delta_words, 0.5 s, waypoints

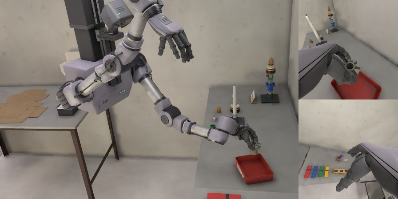R 37 371 1067, 0 100 0, 77 0 -64, 96, tips 15 -12 123, 26 105 124, 5 106 125, -16 106 122, -40 102 103. L 400 1015 1426, 45 87 -20, -42 1 -91, 57, tips 15 -9 125, 24 -81 125, 5 -81 125, -12 -43 56, -28 -41 51. Base. Camera 1912, -6 44 90, 99 13 0

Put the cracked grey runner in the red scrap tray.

R right 0 L left 10 down 42 near 31 tipnear 1 close 15t501485499i499508499m500507499r500500500l500501501 B500500500
